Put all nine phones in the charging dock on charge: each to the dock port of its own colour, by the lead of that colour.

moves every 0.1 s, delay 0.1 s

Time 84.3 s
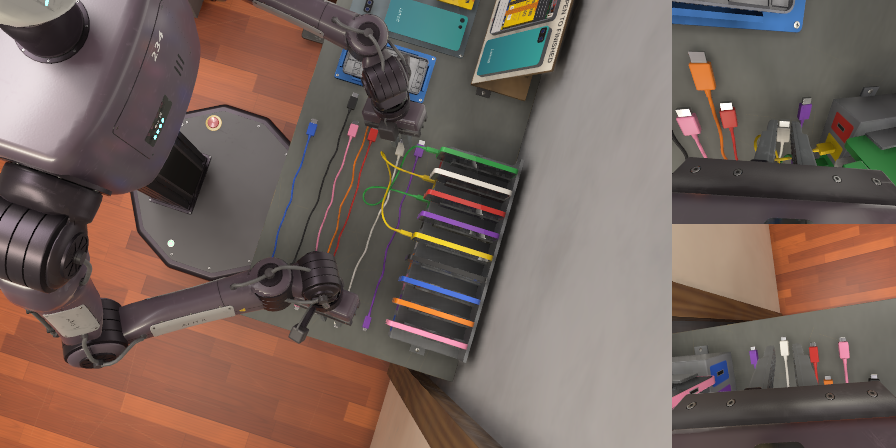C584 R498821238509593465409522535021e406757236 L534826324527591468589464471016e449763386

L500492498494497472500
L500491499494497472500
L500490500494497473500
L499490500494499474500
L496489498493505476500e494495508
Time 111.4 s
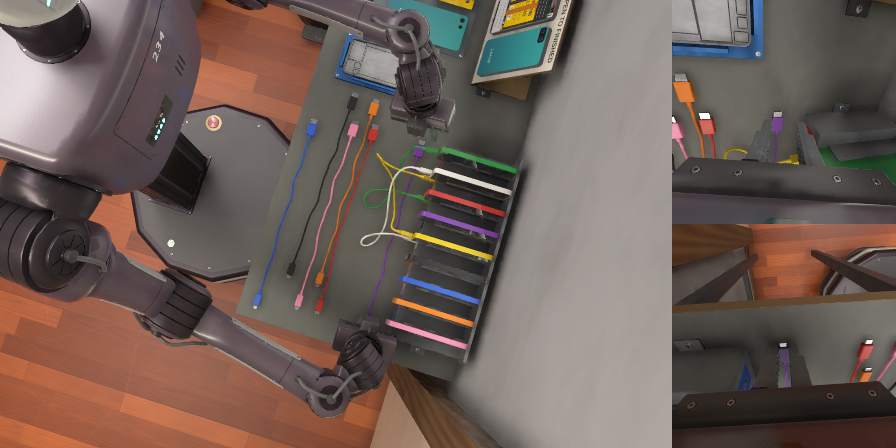C584 R515833235508596526404500529012e437757247 L545821328517597480592477469028e463762382

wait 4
R498498501
hold
hold
R499499501
hold
R499498501
R499494501
R497490501500501500500
R491487504500503500500e497504515
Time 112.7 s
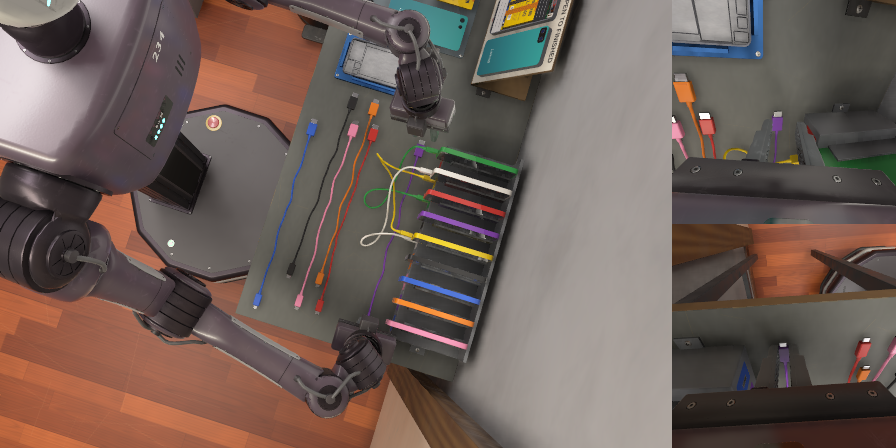C584 R515831235508596526404500529012e437757248 L545821328517597480592477469028e463762382

R483487507500506500500e492508528
R474493510500509500500e483511535
R470501511500511500500e476510535
R477508509500508501500e477506521
R487512505500504500500e483503503
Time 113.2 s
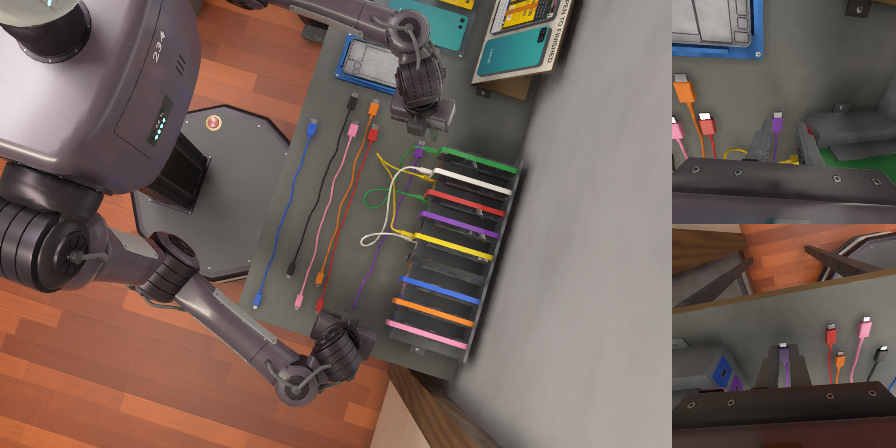C584 R505828239512596525409500541012e429762263 L545821329517597480592477469028e463762382

R495511501500502500500
R499507499500501500510
R500502500500500500509
hold
hold
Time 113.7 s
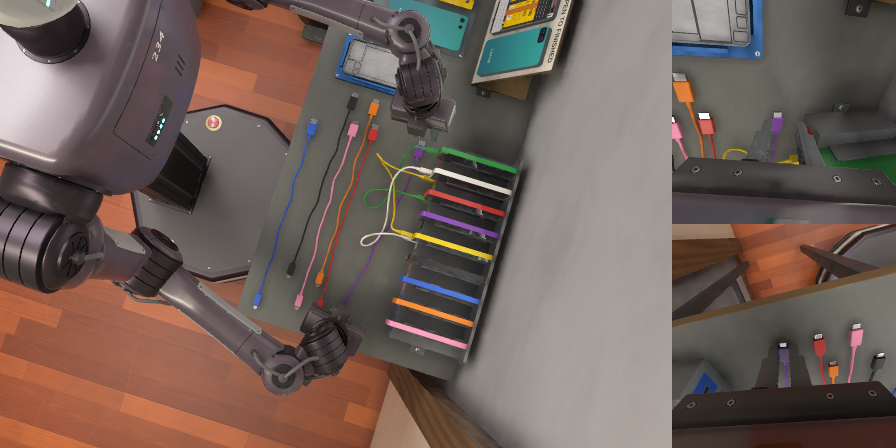C584 R502832240512596525411500545012e424763264 L545821328517597480592477469028e464762382

hold
hold
R499499500
R499494500499500500500
R499489500497500500500
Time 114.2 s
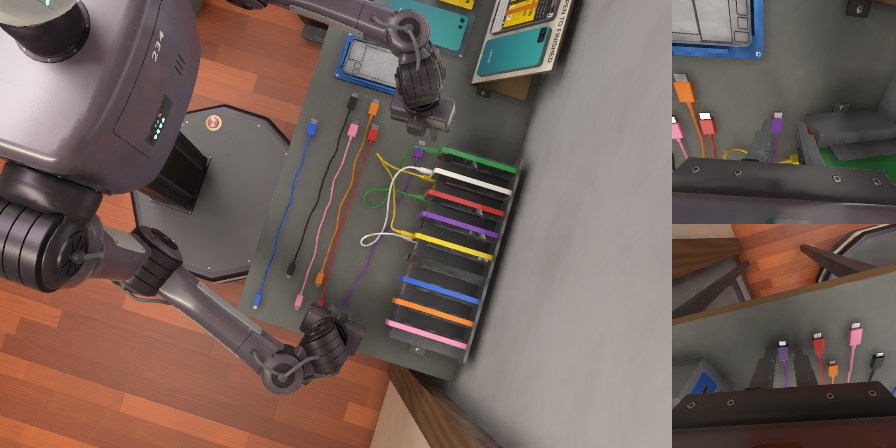C584 R502832241512596525411500545021e424763264 L545821328517597480592477469028e464762382

R498485500490501500500
R497482501483502500500
R497483502477503500500
R497487504475503500500e464494450
R495491505479502500500e478490452
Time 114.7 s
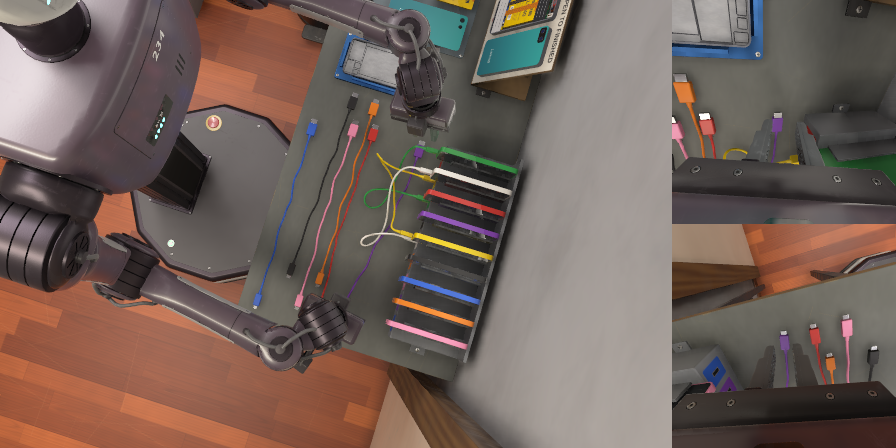C584 R502824241512599500412511546021e412763259 L545821329517597480592477469028e464762382

R496494504484501499500e493490461
R499496502491501499500e501494476
hold
hold
hold
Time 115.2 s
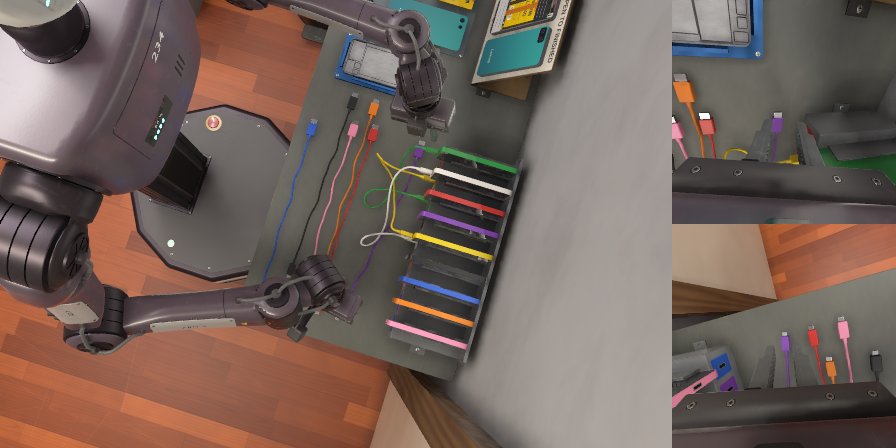C584 R500821242512596475413522544021e406760241 L545821328517597480592477469028e464762382

L499503501501500505500
L500507500503501509500
L500512497504502512500e520496469
L498515494505502514500
L496516491503501510500
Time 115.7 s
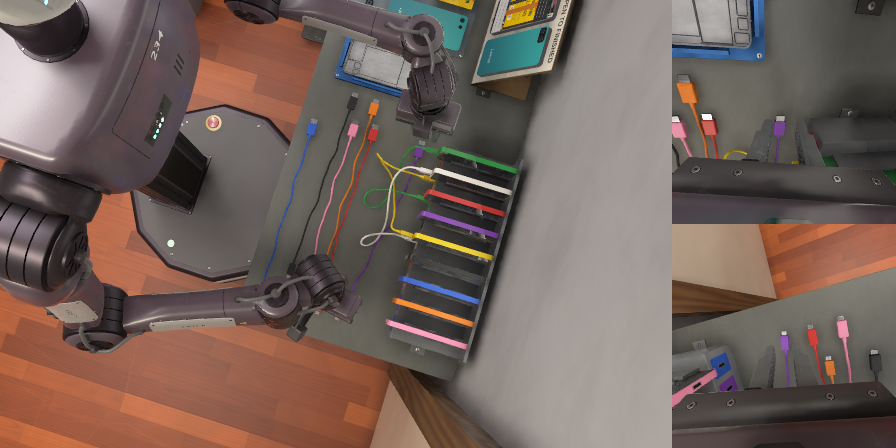C584 R500821242512596475413522544021e406760242 L546825328505599484594490467028e469761373

L496516493501500504500
L497513498501500501500
L499507501
hold
hold
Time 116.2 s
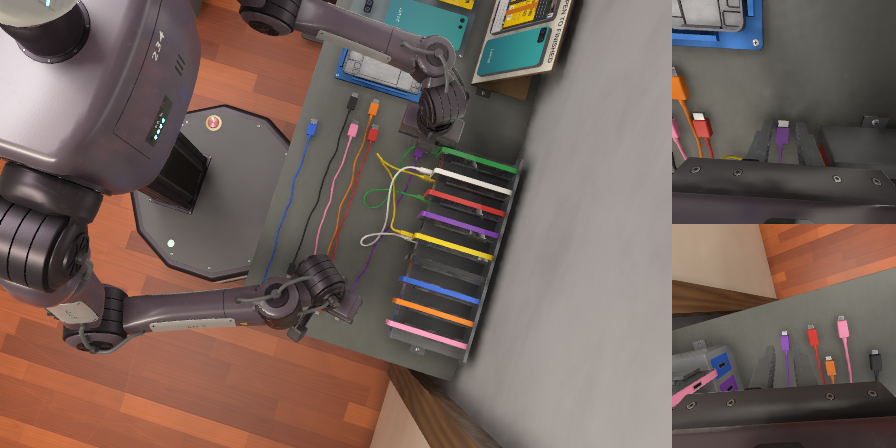C584 R500821242512596475413522544021e406759242 L545832325495599487594500466028e474759370

hold
L499499500500500500472
hold
hold
hold
hold
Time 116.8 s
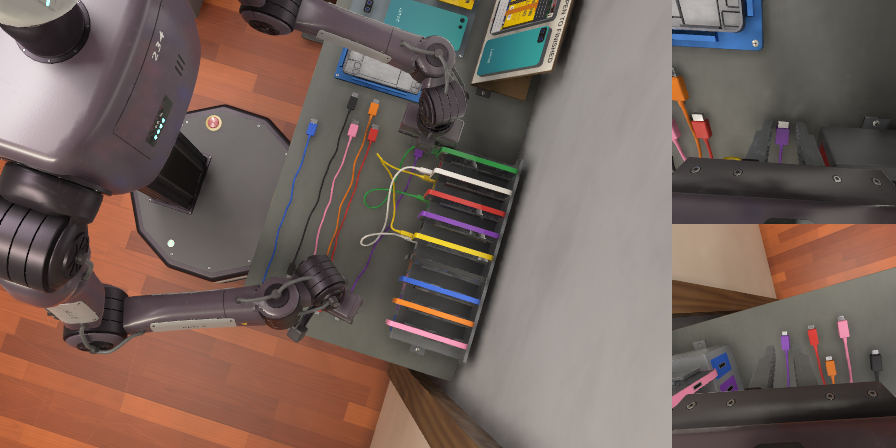C584 R500821242512596475413522544021e406760242 L545832325495599487594500466028e474759370

hold
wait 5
L499499501
L500499502
hold
hold
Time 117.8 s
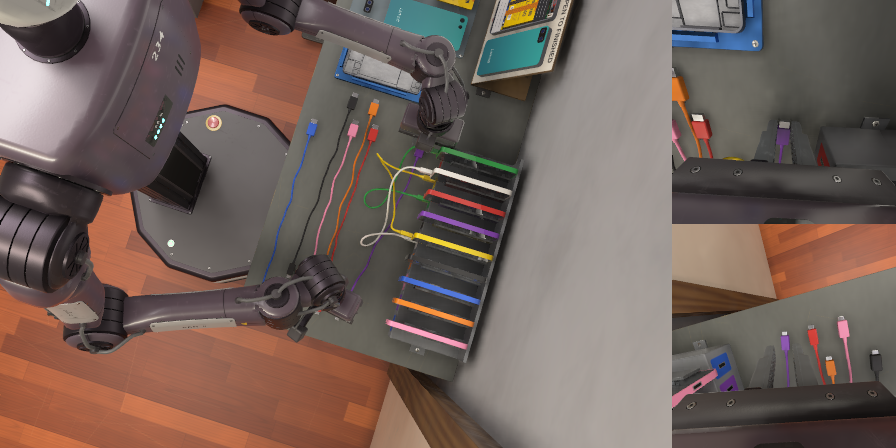C584 R500821242512596475413522544021e406760242 L545832325495599487594500466016e474759370

hold
L497495501
L493491502
L484490505
L476491507499500499500
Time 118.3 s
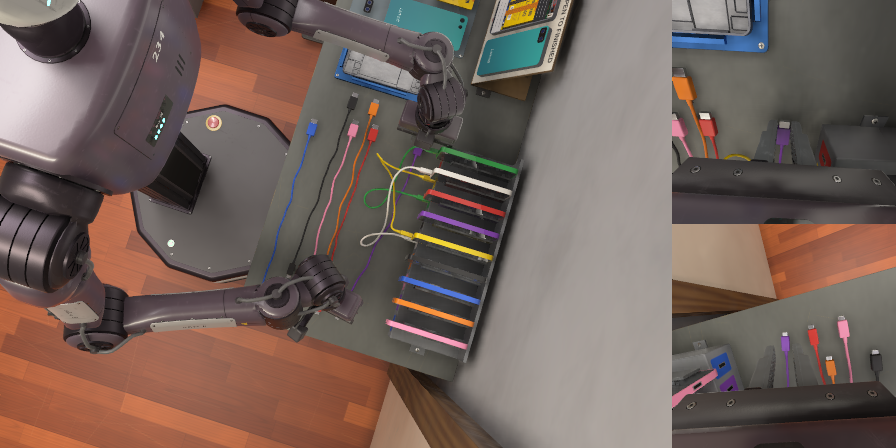C584 R500821242512596475413522544021e406760242 L543830326495599487594500466016e473760370

L475494508498501494500
L479496506496502488500
L489496503493504481500
L496494498491505476500
L499493496489505474500
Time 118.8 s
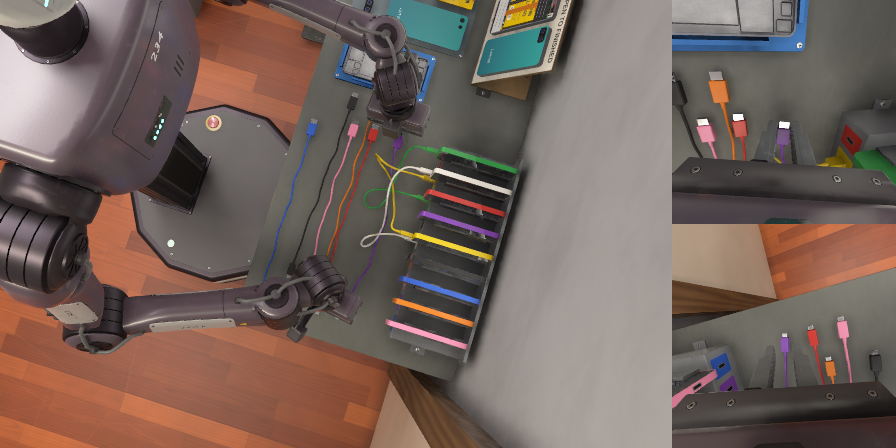C584 R500821242512596475413522544021e406760242 L533827329517596479590476463016e456763385

L500492495489506472500
L500490496489506472500
L500489497489505472500e486484529
L499489497489505472500e486488518
L498487497488505473500
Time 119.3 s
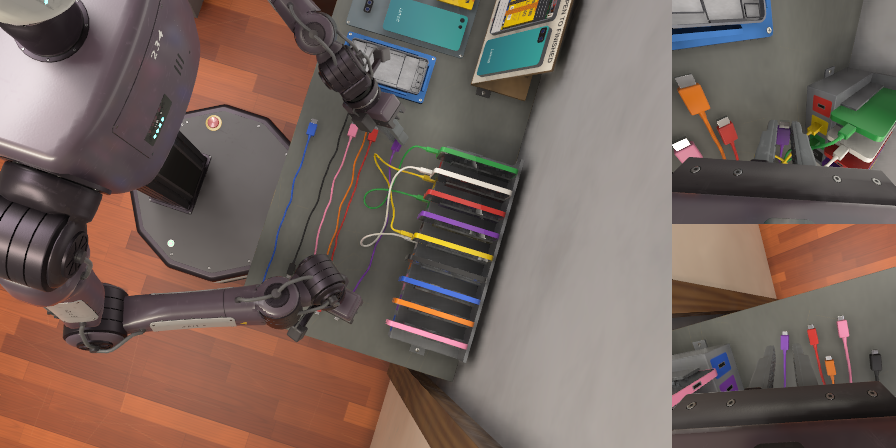C584 R500821242512596475413522544021e406760242 L533822326557570457561429465016e446753412

L496486497486506475500
L494486496484507477500
L492485495483508479500
L492485495484508480500
L493488497488506484500
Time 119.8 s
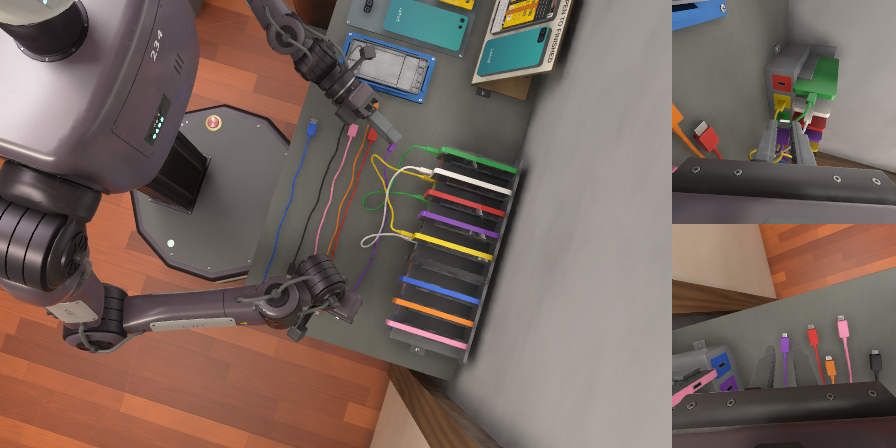C584 R500821242512596475413522544021e406759242 L530815324571525434520403485016e440750415

L495492498492504490500
L497495498496502495500
hold
hold
hold
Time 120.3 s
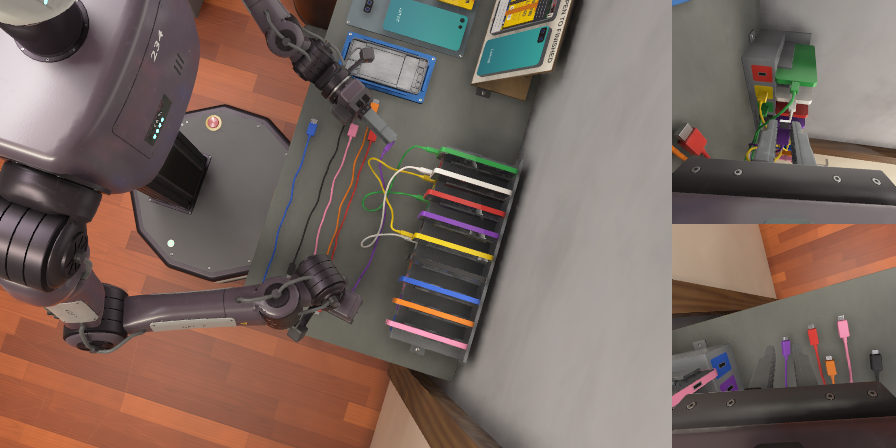C584 R500821242512596475413522544021e406759242 L528812323570509429507400494016e440752413

hold
hold
hold
hold
hold
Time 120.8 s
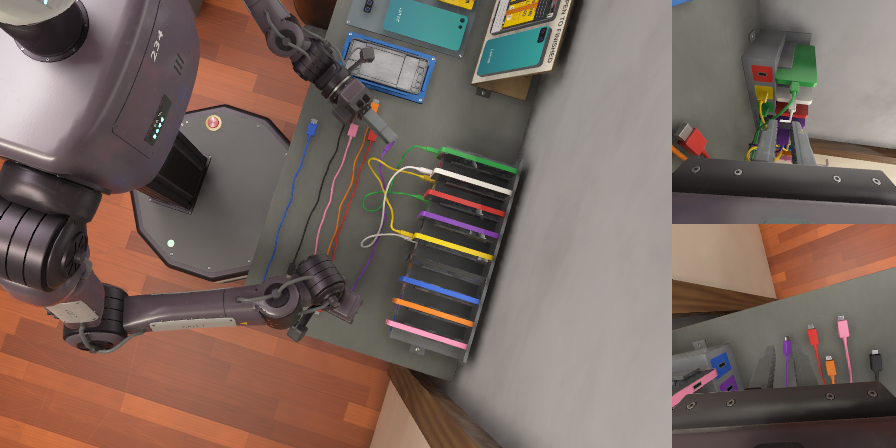C584 R500821242512596475413522544021e406759242 L529812323570509429507400494016e440752413

hold
hold
hold
hold
hold
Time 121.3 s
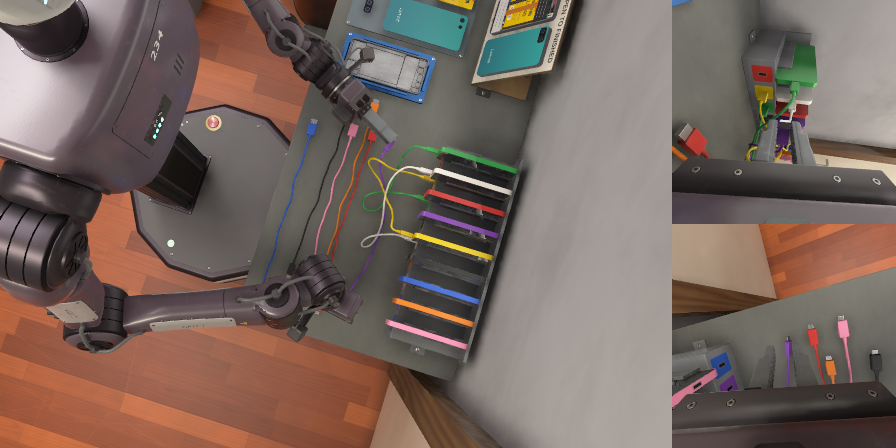C584 R500821242512596475413522544021e406759242 L529812323570509429507400494016e440752413

hold
hold
hold
hold
hold
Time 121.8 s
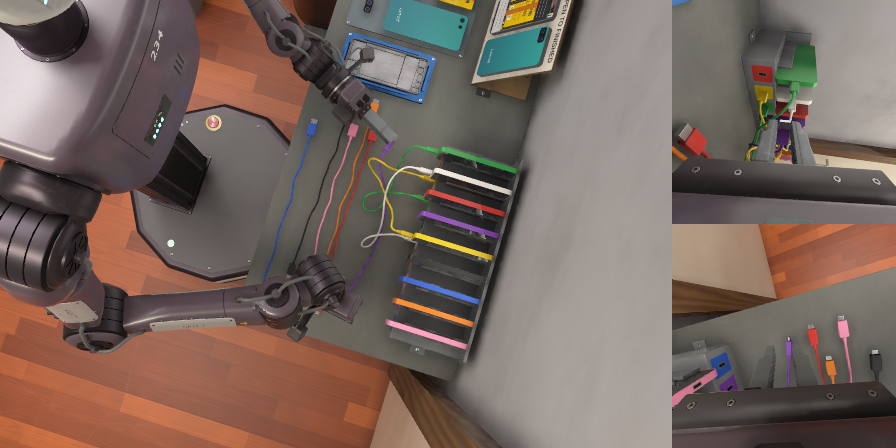C584 R500821242512596475413522544021e406759242 L529812323570509429507400494016e440752413

hold
hold
R499500500500500501500
R500503501501501503500
R501506502502502506500
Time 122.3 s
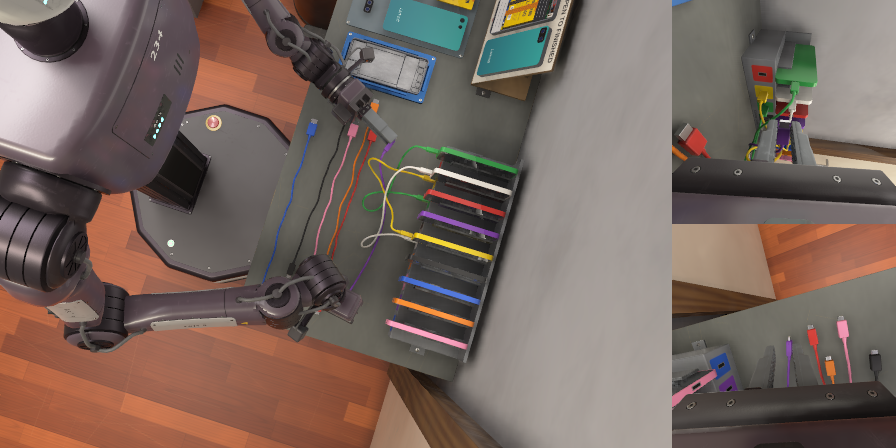C584 R500822242510596475413521545021e407760242 L528812323570509429507400494016e440752413

R502512504503504511500
R503517506504505513500
R502518505504504510500
R500517503503502506500
R499512501501501503500 L498499500
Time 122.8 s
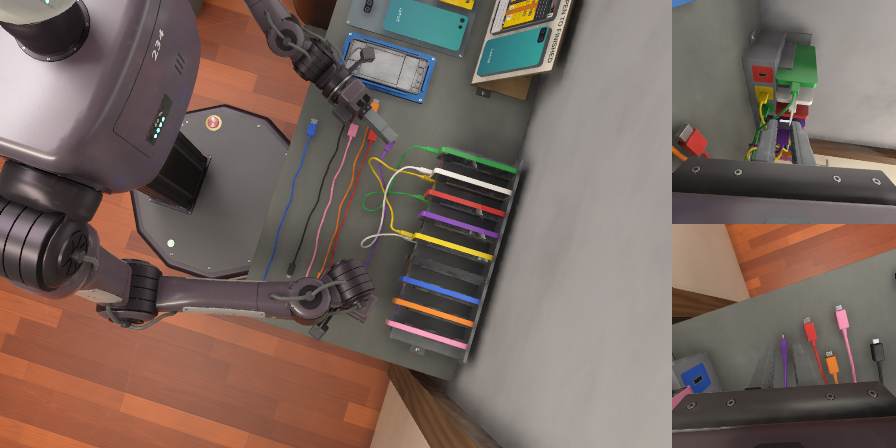C584 R502830244491598482414502551021e418762251 L529812323570509429507400494016e440752413

R498506500
hold
R499500500
R500500500500500500479
hold
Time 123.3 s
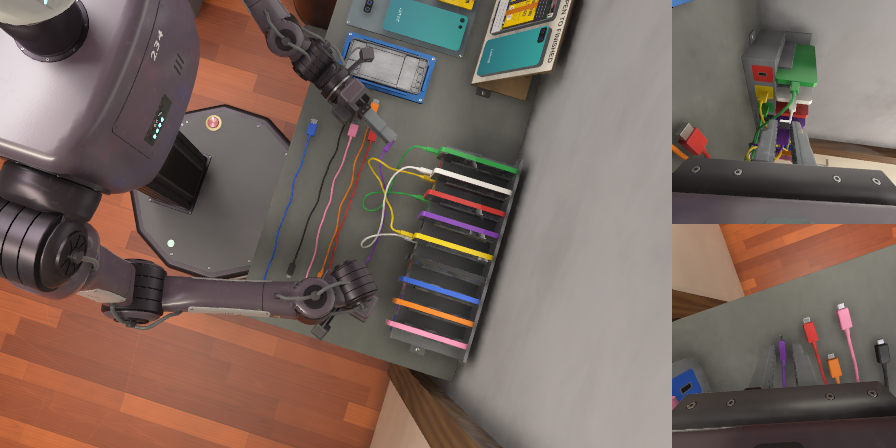C584 R502833244489598482414500552021e420762252 L528812323570509429507400494016e440752413

R499499500
hold
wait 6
R499500499
hold
hold
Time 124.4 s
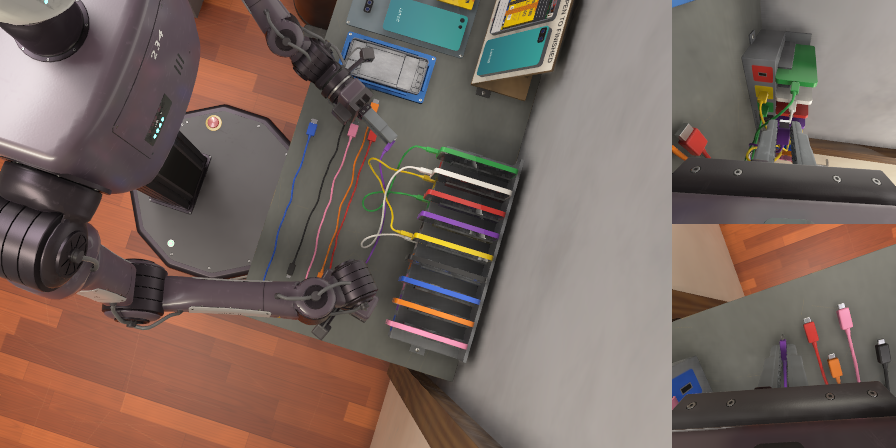C584 R502833244489598482414500552007e420762251 L528812323570509429507400494016e440752413

hold
R497494501 L498499501
R493488504 L496499502500500501500
R481483509 L488501505502500503500
R470480513 L477504508505500507500
R463479518500498500500 L462509511510500514500e488480524
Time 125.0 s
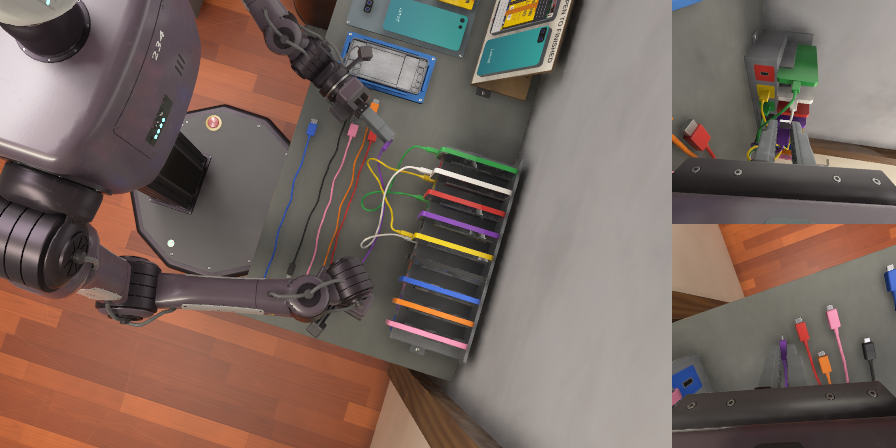C584 R498828246489598482414500552007e416763253 L527812324570511429509401493016e439750414

R463479521500494500500 L452511513514500519500e488473529
R477475528500488500500 L453503512514500519500
R495469534500481500500 L462492508512501515500
R509466537499477500500e509503512 L478476500507502509500
R516467537499475498500 L492464495502505504500
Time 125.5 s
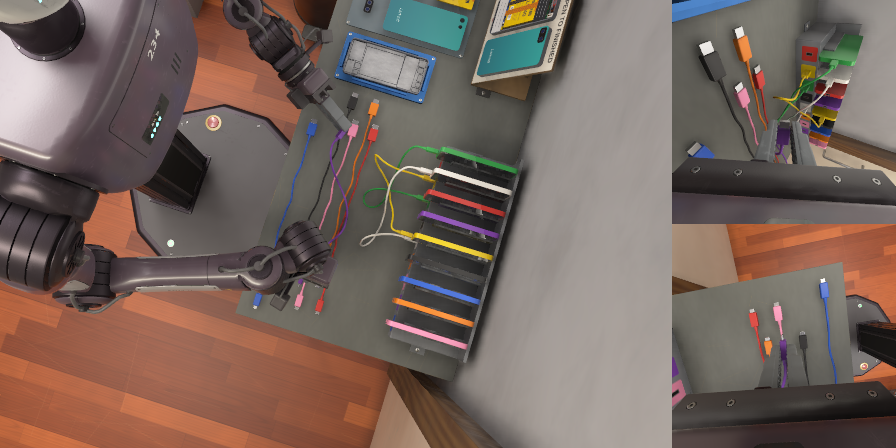C584 R485814261494598481406501535007e401762258 L504814331561547436537412471016e433736428

R525473533497476493500 L501468492500513501500
R532480527496477488500 L503479489498521499500
R538486522496477485500 L506486488497526499500
R539490519496477485500 L507491490497529499500
R533494515497476491500 L507493491497531499500
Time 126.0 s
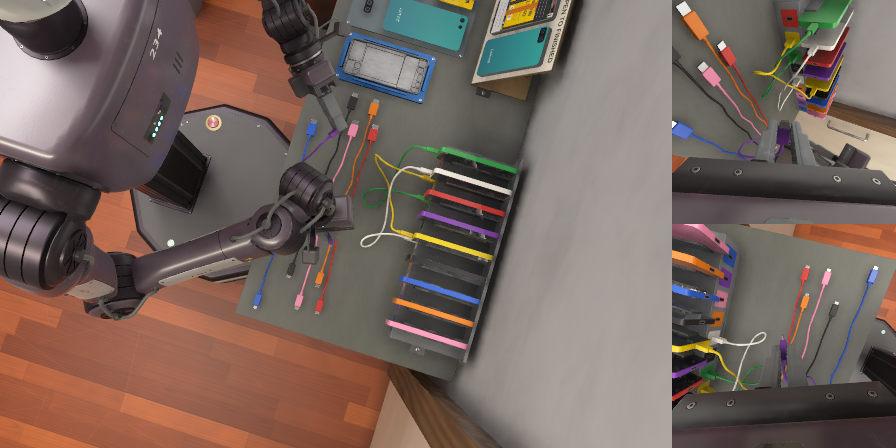C584 R500801278519595475402517489007e413762251 L504800326539549422530413461016e447727438

R526498513497474498500 L506493492498531499500
R520501513497472503500 L506493493498531499500
R516502511497472507500 L506493494497531500500
R515502510497472508500 L506493494497530500500
R515503510497472508500e521500530 L506493495497528499500
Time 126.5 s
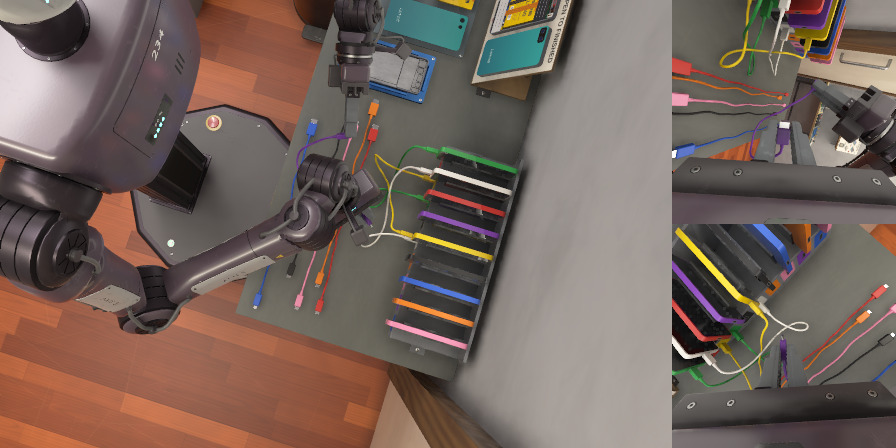C584 R515800285532593484421517442007e425761250 L508797322489544411503411455016e469729432

R516503509496472509500e525497529 L504493496498522499500
R515503509496473509500e525495525 L503495497499514500500
R513506507497476507500e526493514 L500497498500507500500
R512511505498481505500
R512516501499489503500
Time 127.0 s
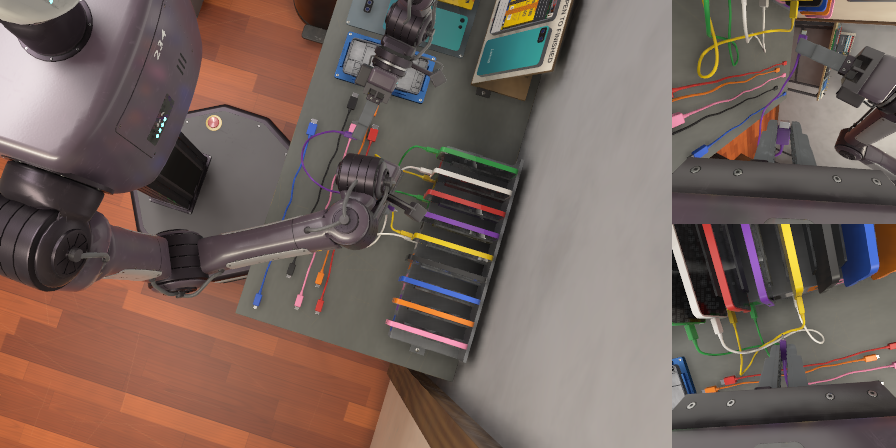C584 R525803290523597493459502409007e438759263 L511795321459542419487409460016e486733421

R513518497499495501500
R511514495
R507507496
R503501498
hold
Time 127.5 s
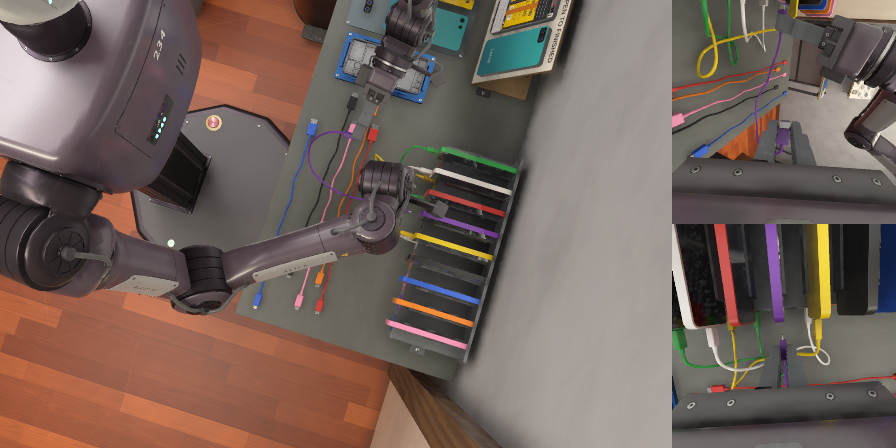C584 R531811290520598493469500405007e446755256 L510794321459542419487409460016e486733421

R498499500
hold
hold
hold
hold
L498500498
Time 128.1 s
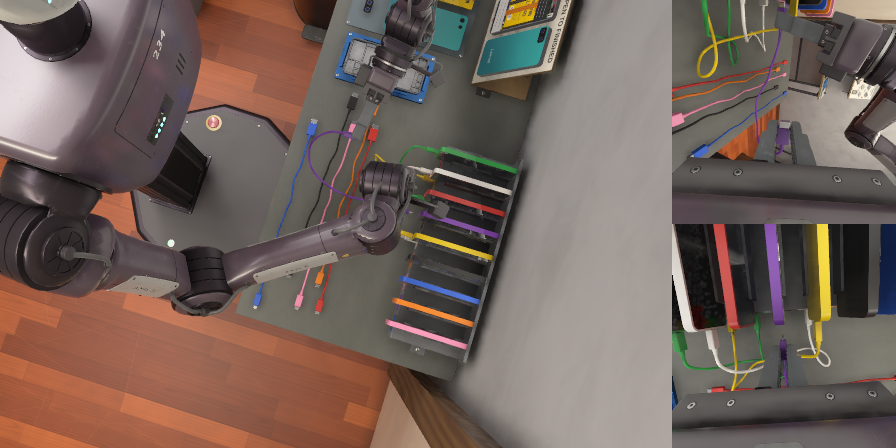C584 R531811289520598493469500405007e447755255 L510794321459542419487409460016e486733421

hold
hold
hold
R501499499500500501500
R504499498
R507498497501500501500
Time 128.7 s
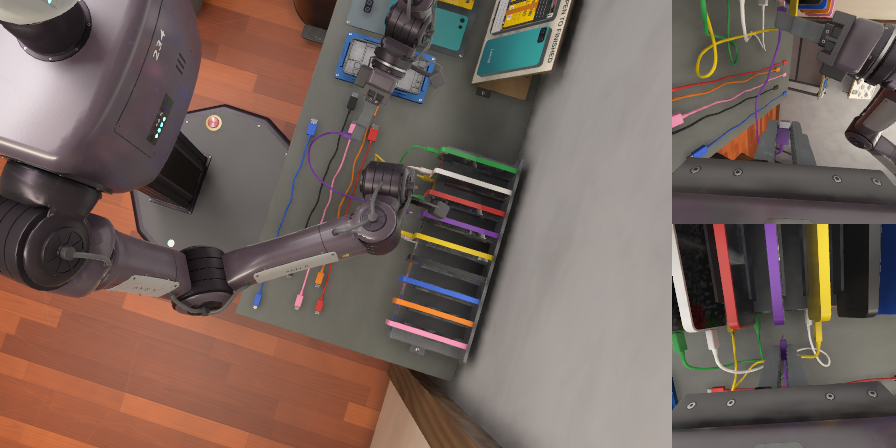C584 R532811289520598493469500405007e447755256 L510795320459542419487409460016e486733421

R510499496
R512499496
R512499495
R515499494
R515499494
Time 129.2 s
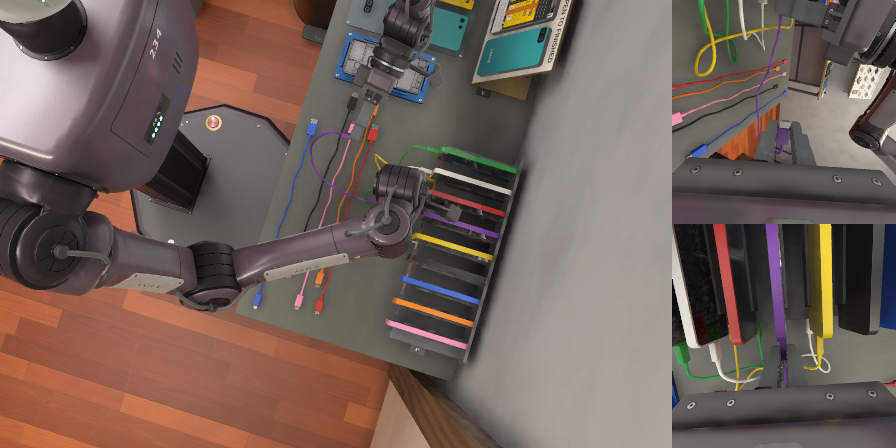C584 R536811288518598494469500405007e452752257 L509794320459542419487409460016e486733421

R513499495
hold
hold
hold
R508498496
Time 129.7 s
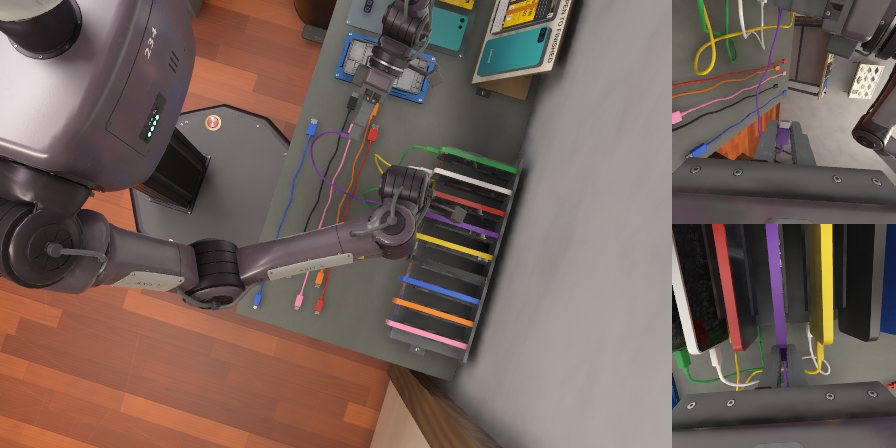C584 R537811288516599495470500405007e454751257 L509794321459542419487409460016e486733420

R504498497
R502498498
R500498499
hold
hold
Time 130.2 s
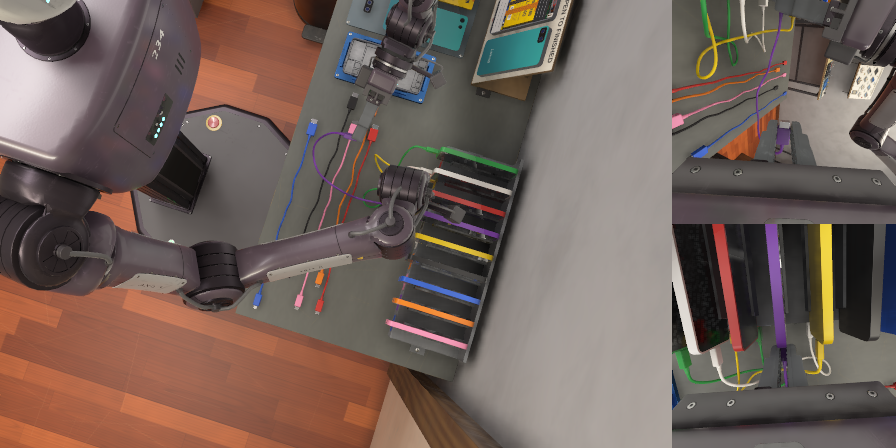C584 R537811288517598494469500405007e452752257 L511795320459542419487409460016e486733420

R500498498500500499510
hold
hold
hold
hold
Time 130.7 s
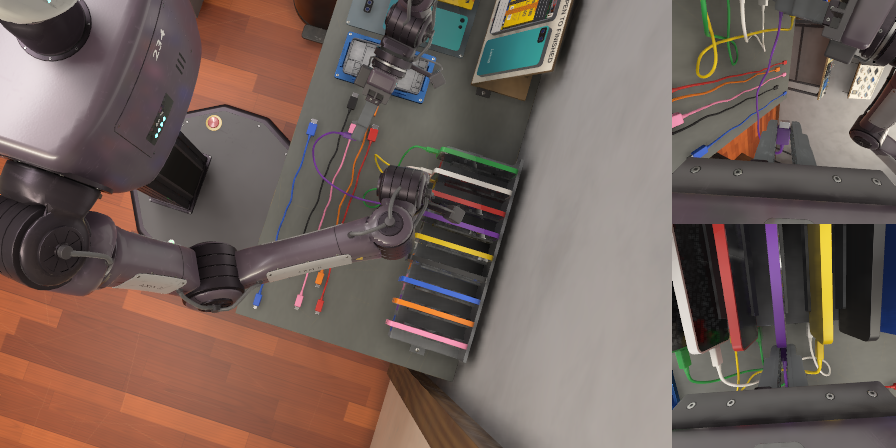C584 R537811288518598495469500405008e452752257 L510795320459542419487409460016e486733421

R499499499
R498499500 L498499498
R497494501 L496498491
R495488501500500499506 L492499481
R490479501502501497500 L488499467
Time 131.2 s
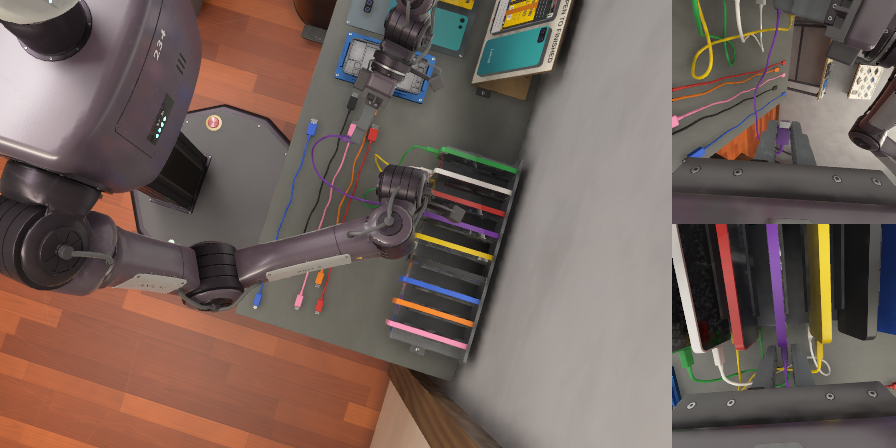C584 R537809288518598494469500405023e451753257 L509794318459542419487409460016e486733420

R483472499504501494500 L486499459
R474474496508502489500 L488498465
R467478493511503484500 L491499476
R463481492513503481500e434508448 L494499487
R461483493515503480500e423495437 L497499495
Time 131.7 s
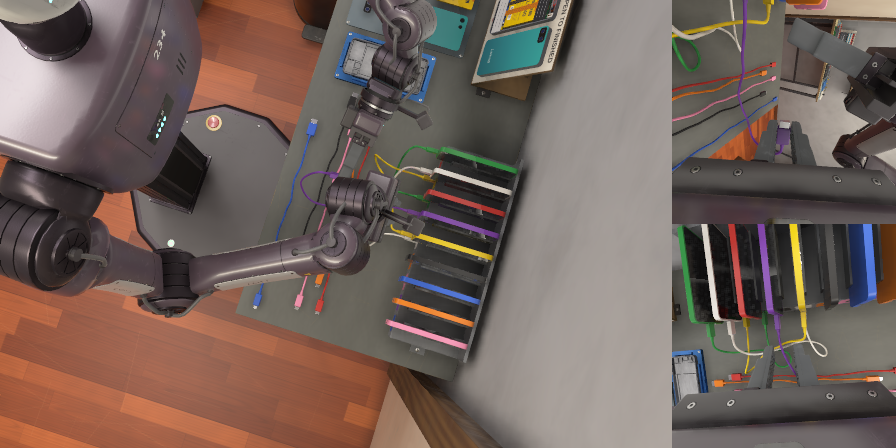C584 R524796287538592506468520407023e433760255 L504794301459542419487409460016e486740412

R461483497514502480500e424480436
R464485503511502482500
R467488508508503484500e451470460
R472493515503503488500e463484488
R476497521499503492500e476500511
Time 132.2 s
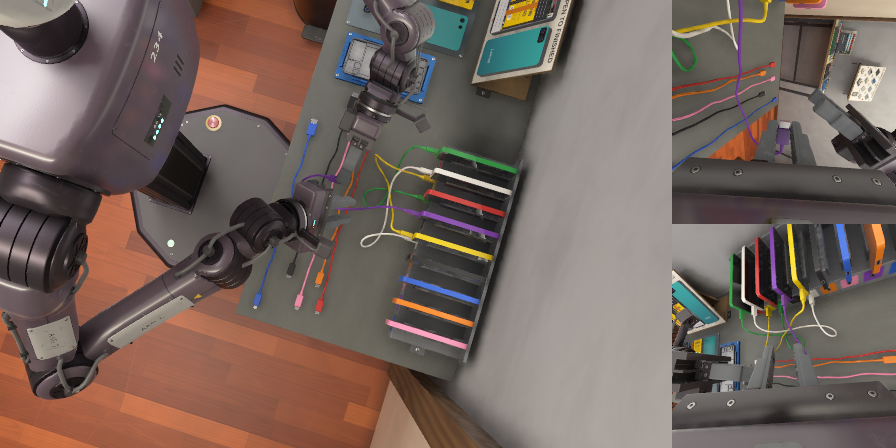C584 R505789288566572520474547416023e396750226 L503794300459542419487410459016e486741412

R478500524496504495500e484509525
R481506524495504496500e489515536
R487510524495504496500e496516537
R498514517496503498500
R510515508
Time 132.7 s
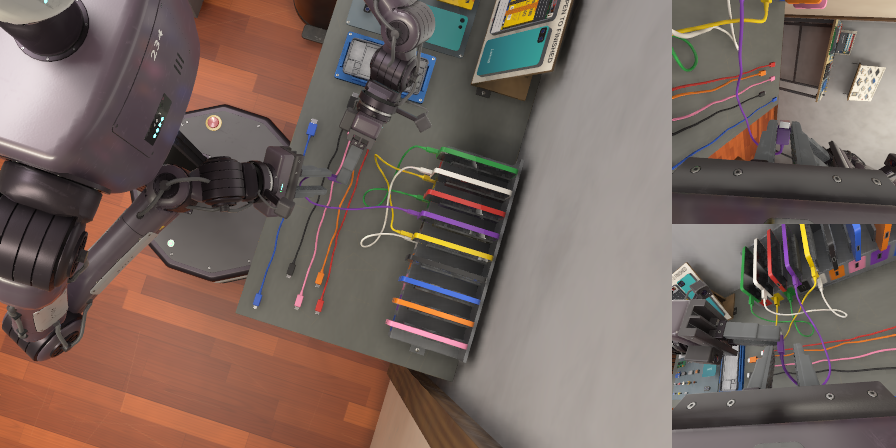C584 R496791301573568511472543414023e388755240 L503794301459542419487409460016e486741412

R512512503
R507507500500500499477
hold
R498500500
hold
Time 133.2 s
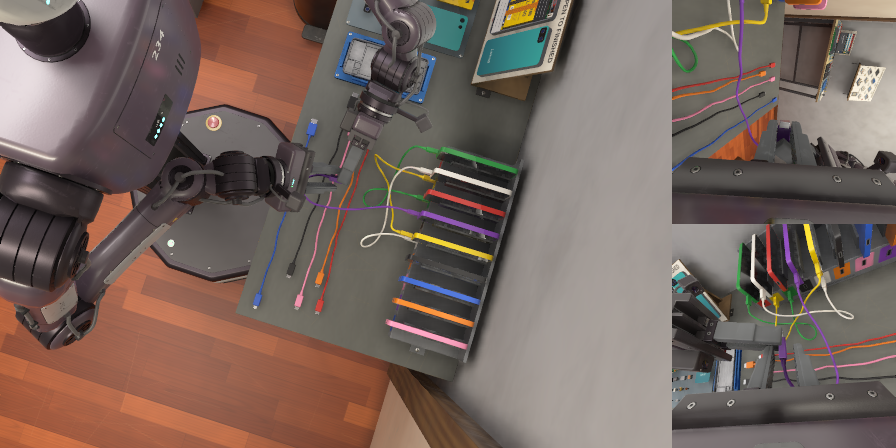C584 R501796302573567509472542414023e391757244 L504794301459542419487409460016e486741411

hold
hold
hold
hold
hold
L499499500500500500512
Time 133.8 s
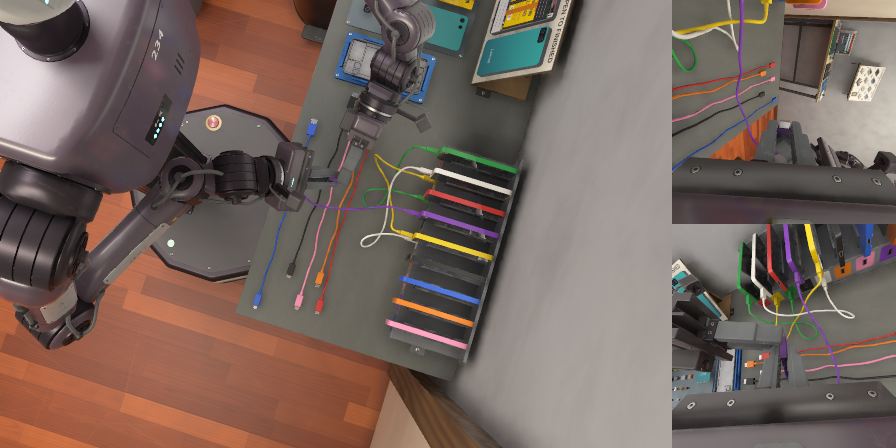C584 R500796302574567510472543414008e391757244 L504794300459542419487409460016e486741411

hold
hold
hold
hold
R499499500
L499499501
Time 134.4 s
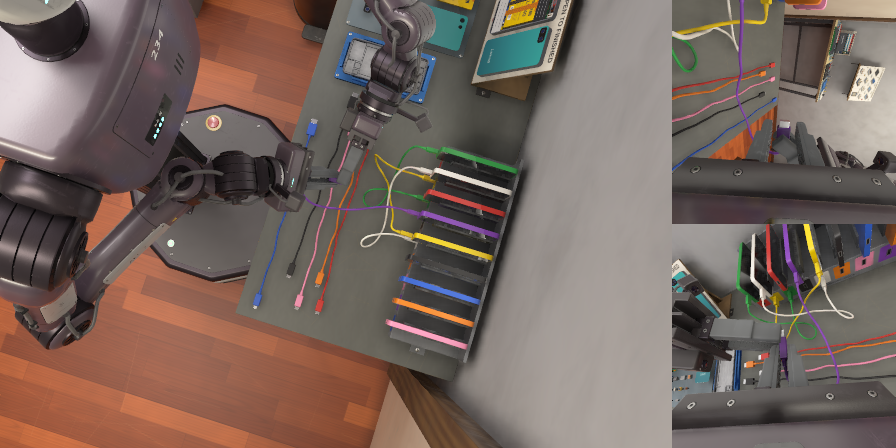C584 R500796302573567509472542414008e391757244 L504794301459542419487409460028e486741411

L501497505
R500500497 L505494511500499500500
R502501490500498501500 L509492519501496500500
R506502481499495502500 L511494523502491500500
R510504468499492502500 L511499520503484501500
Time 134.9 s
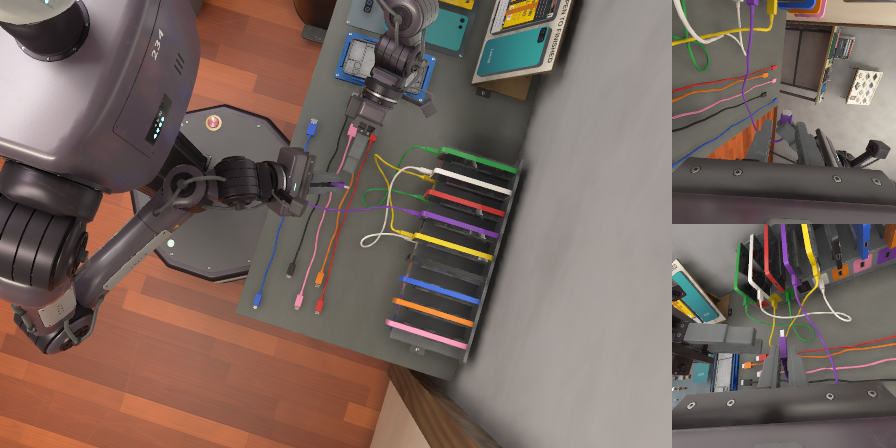C584 R502797299572568511474542413008e391756242 L507792307463543417489410458028e485738415

R512505457499490502500 L510504516504477501500e472489528
R513507451497491503500 L509508514505474500500
R514507448492495504500 L509509513505473500500
R515507446486501504500 L510510514505472501500
R516508446481506503500e517496488 L510510515506472501500
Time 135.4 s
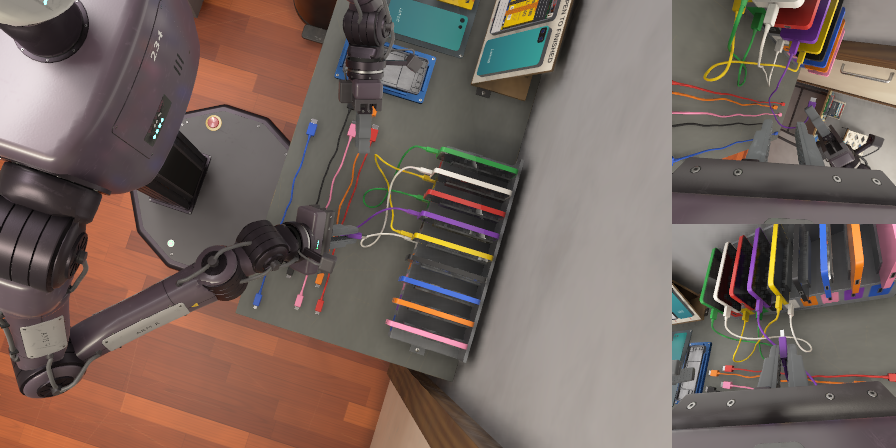C584 R509800274567573512482532407008e392749226 L513795316502550413511414450028e470732430

R515510448479509502500e520498489 L509510516507472502500
R513514456481508501500 L508510516508474504500
R509524469487506501500 L506510515510475507500
R506533482492504500500 L505510515512476508500
R504538493 L504511516513477509500
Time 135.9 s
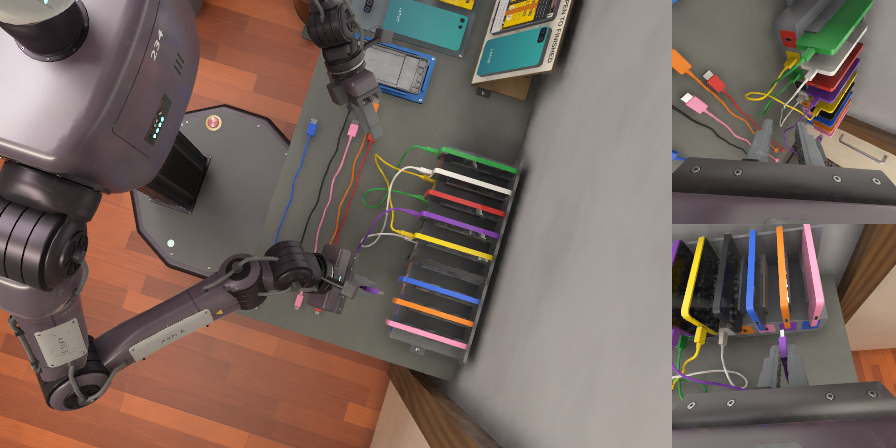C584 R517810251564575481470502405008e402749222 L518801325536565433544425451028e458731434

R503536498 L504510516513477509500
R504530499 L504509516513477509500
R506521499 L503510516513477510500e498521482
R506511499 L502511515512478511500e493527475
R503505499 L502516513512482512500e480537460
